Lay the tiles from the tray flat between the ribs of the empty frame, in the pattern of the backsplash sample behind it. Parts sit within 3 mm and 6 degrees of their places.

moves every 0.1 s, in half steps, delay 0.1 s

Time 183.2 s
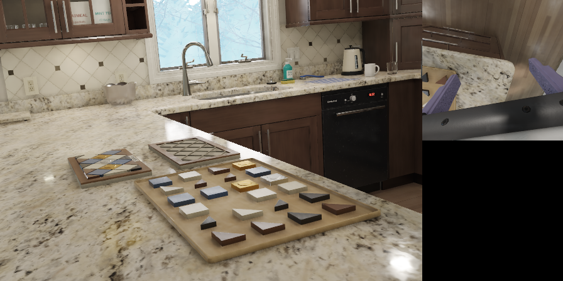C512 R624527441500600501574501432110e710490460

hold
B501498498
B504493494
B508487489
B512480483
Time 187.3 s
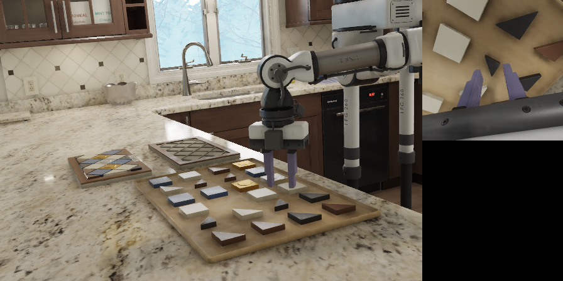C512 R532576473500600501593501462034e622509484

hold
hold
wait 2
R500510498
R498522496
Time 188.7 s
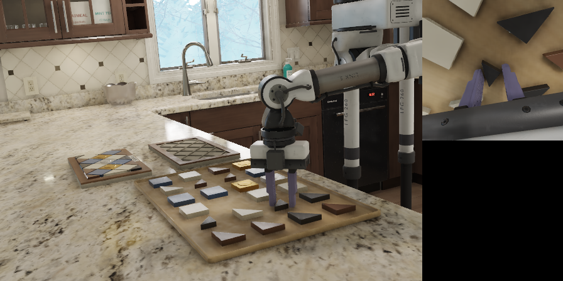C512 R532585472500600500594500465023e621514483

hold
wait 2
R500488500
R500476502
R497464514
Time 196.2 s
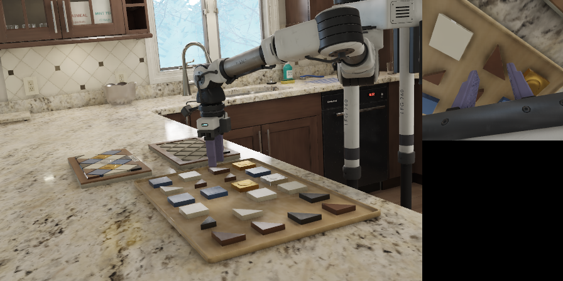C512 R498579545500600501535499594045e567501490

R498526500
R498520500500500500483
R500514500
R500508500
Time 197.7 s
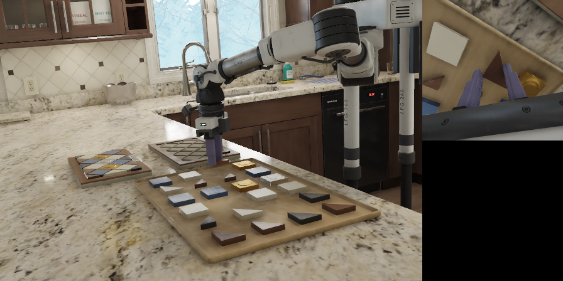C512 R498578548500600501542499591034e566500491

R498484594500534500500
R497492604500534500500
R497496608500534500500
R499498610500534500500
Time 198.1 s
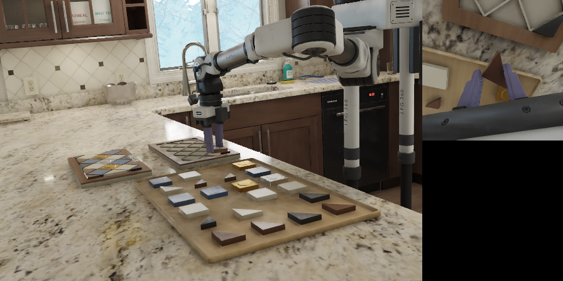C512 R497575567500600501562499578034e554498498

R499502610502534500500
R499506608502534500500
R498514596500534500500
R498520582500532500500
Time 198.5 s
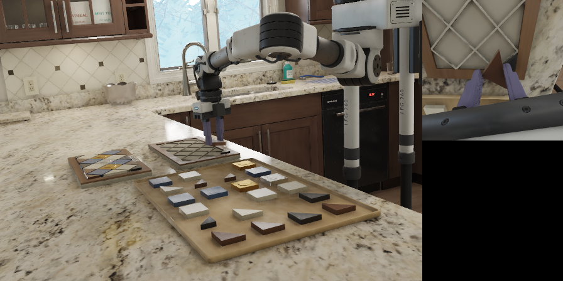C512 R497575590501600501580499560034e539500510

R499520558502526500500
R500518536502520500500
R499510516500512500500
hold
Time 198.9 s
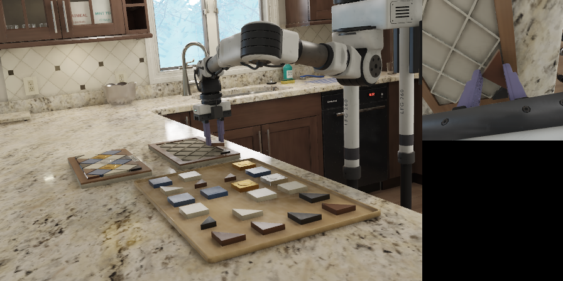C512 R497579603501600501591499542034e529503520

R500500500
hold
hold
R500508500
R500514500
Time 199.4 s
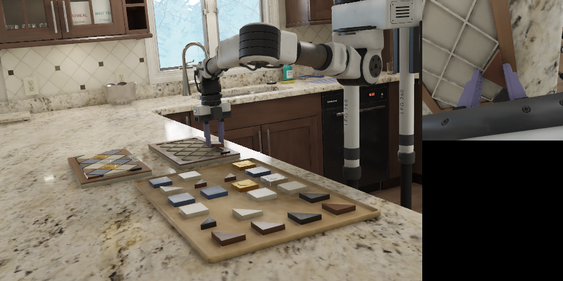C512 R497579603501600500591499541034e529503520

R500516500
R500512500
R500508500
R500506500
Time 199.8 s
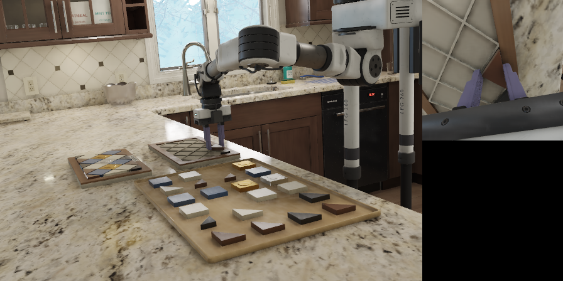C512 R497582604501600500591499541034e529505521

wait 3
R500500500500500500510
R500500500500500500506
hold
hold
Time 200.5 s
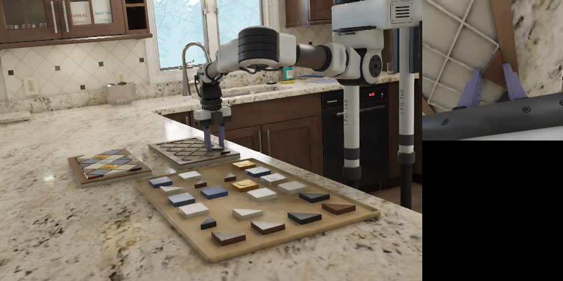C512 R497583604501600500591499541034e529505521

hold
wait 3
R500490500
R500480496
R505470484500494500500
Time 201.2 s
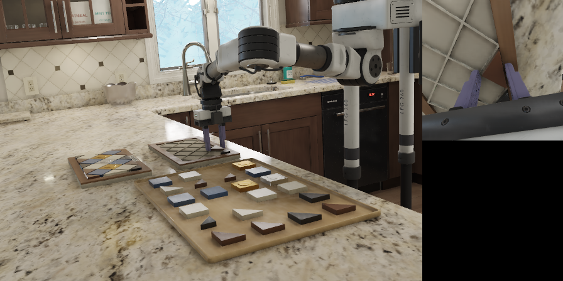C512 R497582604501600501591499541040e529505521

R513468471500490500505
R522472449500486500500
R531480427500484500500
R538486410500482500500
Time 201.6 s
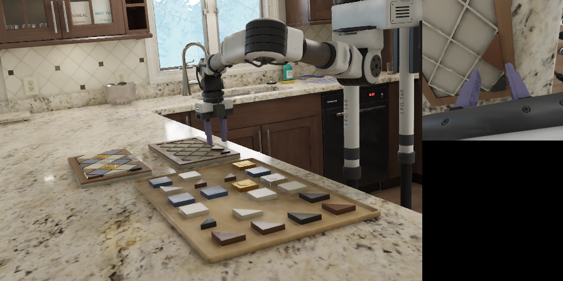C512 R500576595501600500587499548045e538500511

R543492400500482500500
R545498394500482500500
R545500394500484500500
R545500394500484498500
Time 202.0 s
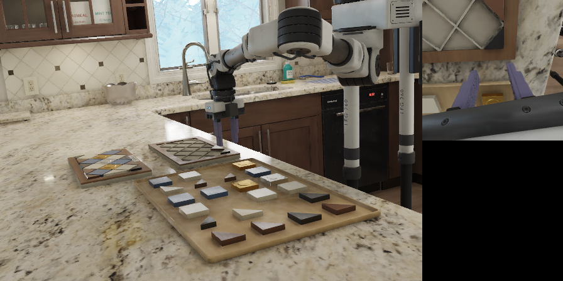C512 R509574574500600501580499560045e558498496

R545500394498482498500
R545500394498482500500e616504455
R543500394500484500500
R545500394500484500500
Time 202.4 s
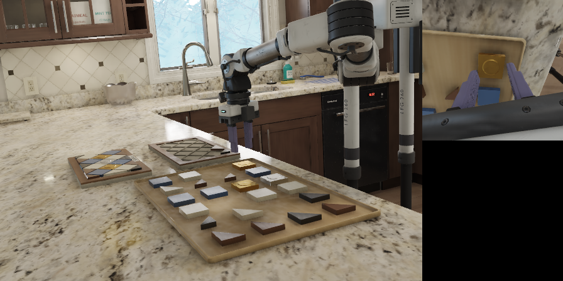C512 R517574554500600501573500568045e577498488

R545500394498482500500
R545500394498482500500
R545500394500482498500
R545500394500482498500
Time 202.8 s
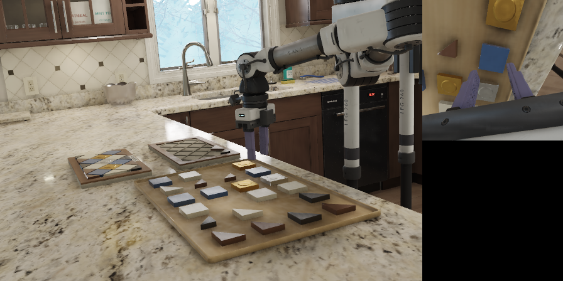C512 R527574532500600501564500577045e602499484

R545500394500484500500
R545502394498484500500
R545502394498482500500
R545504396498482498500
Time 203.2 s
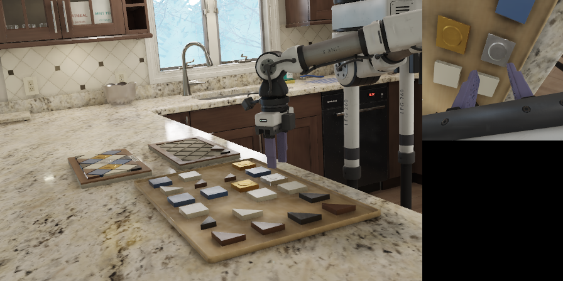C512 R537574507500600501553500585045e627501487

R545506396500482500500
R540512406500484500500
R534518421500484500500
R523520445498486500500
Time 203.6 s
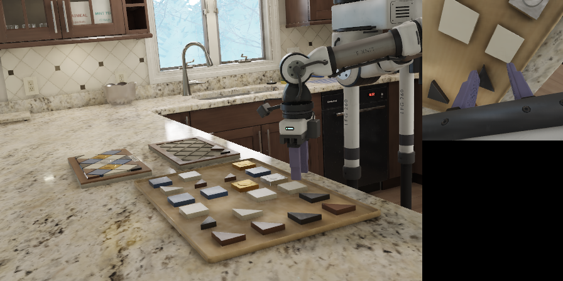C512 R546576486500600501542499591045e636503490

R514518465498490500500
R507510484
R502504494500498500500
hold
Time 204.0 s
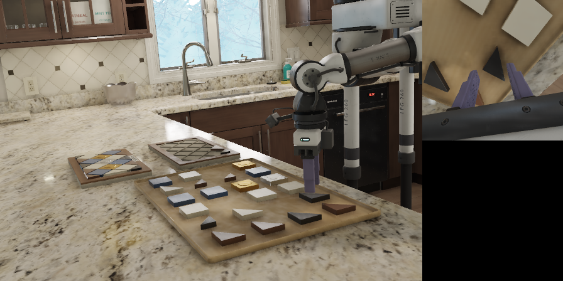C512 R549579479499600501536500593045e638505490

hold
R498512500
R498524500
R500526500
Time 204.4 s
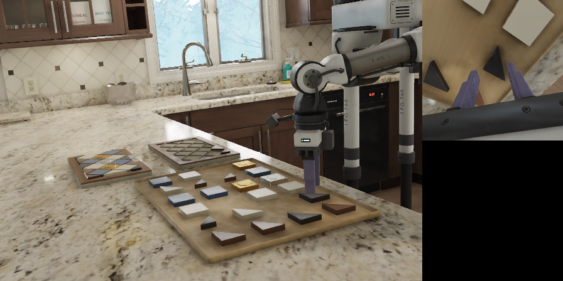C512 R549581479499600501536500593045e637506489

R500522500500498500484
R500514500
hold
R500502500
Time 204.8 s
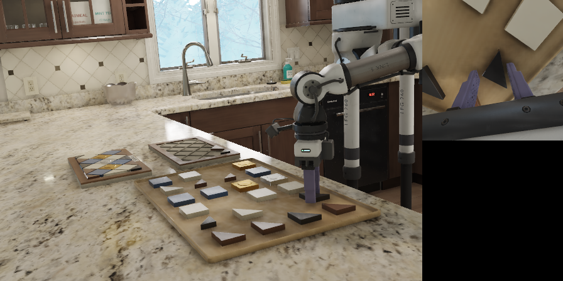C512 R548585479499600501535500594039e637507489

hold
hold
R500500500500500500494
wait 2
R500488500
R500476504
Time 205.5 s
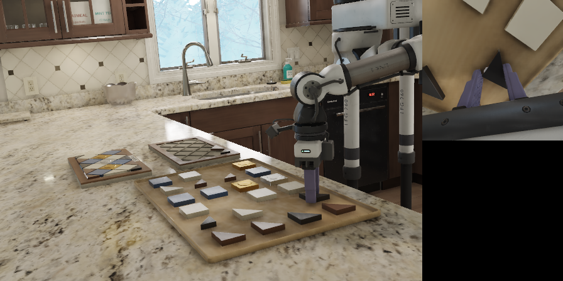C512 R548584479499600501535500594034e637507489

R495464514500506500500
R489460528500510500500
R478466551500512500500
R469474571500514500500
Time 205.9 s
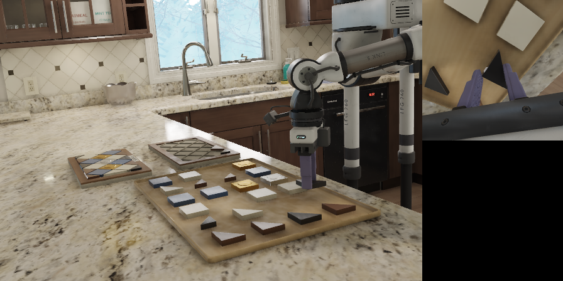C512 R546577485499600500540500591034e636503490

R462484586500516500500
R458492596500516500500e449496484
R455498602500514500500
R455500604502514500500
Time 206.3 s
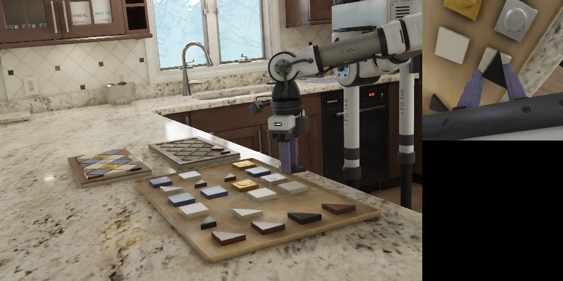C512 R538575505500600500550500586034e626501487

R457498602502516500500
R457500602500516500500
R455500602500516500500
R455500604502514500500
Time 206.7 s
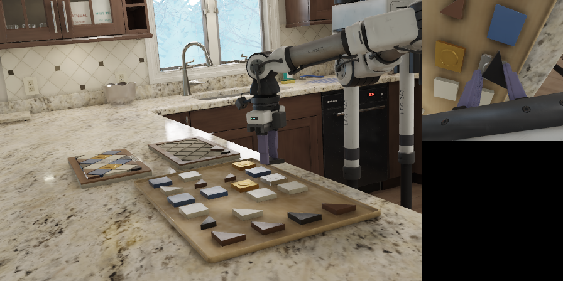C512 R530575524500600500559500581034e612499484

R455500604502514500500
R457500602500516500500
R457500602500516502500
R457500602502516502500
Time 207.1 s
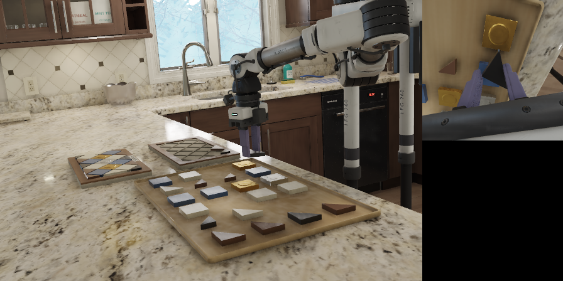C512 R520575548500600500568500573034e583498486

R457500602502514500500
R455500602500514500500
R455500604500516500500
R455500602500516500500
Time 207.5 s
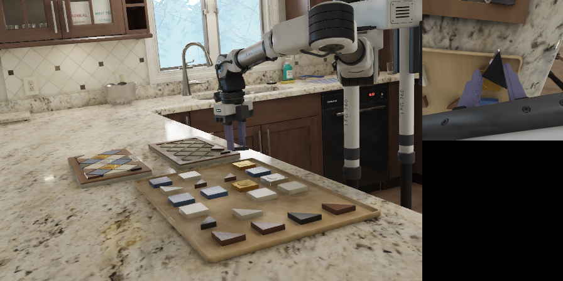C512 R512575567500600500575500566034e565497492

R457500602502514500500
R457500602502514502500
R457500602500516502500
R457500602500516500500
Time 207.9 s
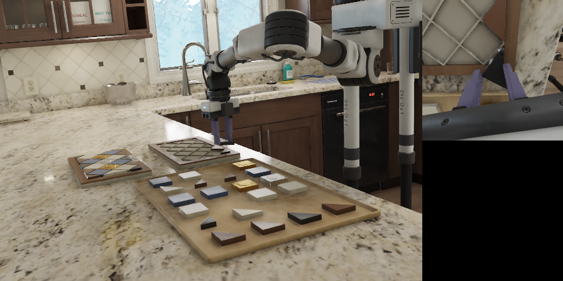C512 R502575592500600500583500556034e539499511

R457502602500516500500
R457506600502514500500
R462512590502514502500
R466518577500514502500
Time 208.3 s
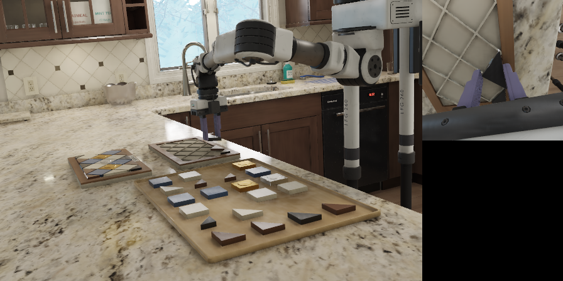C512 R494575611501600501588499548034e527501525

R476518553500512502500
R486516533500510500500
R495510514
R498504504
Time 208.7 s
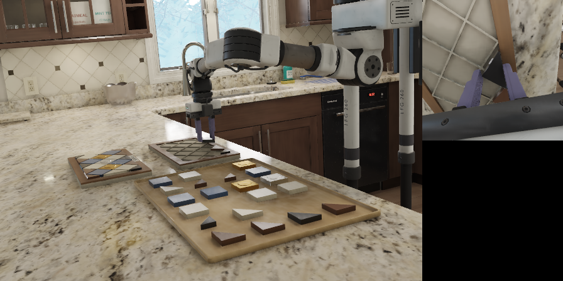C512 R490579621501600500591499541034e520505536

hold
hold
R500506500
R498514500
R498516500
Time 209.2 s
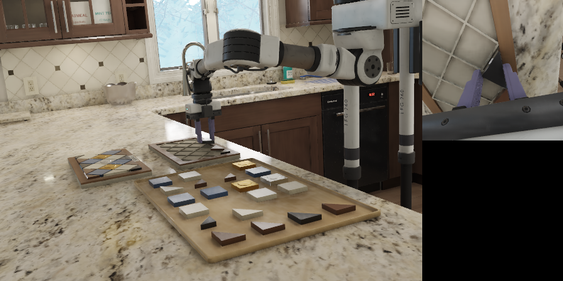C512 R489581621500600500591499541034e520506537

R500512500
R500508500
R500506500
R500504500
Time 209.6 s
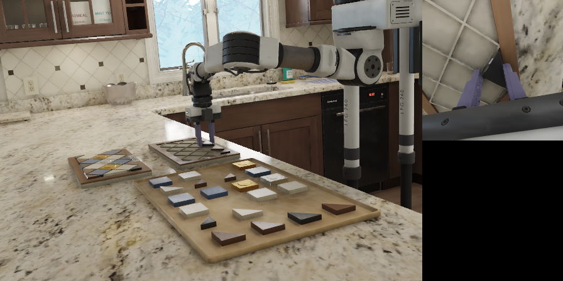C512 R489582621500600500591500541034e519507537

hold
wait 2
R500500500500500500510
R500500500500500500506
hold
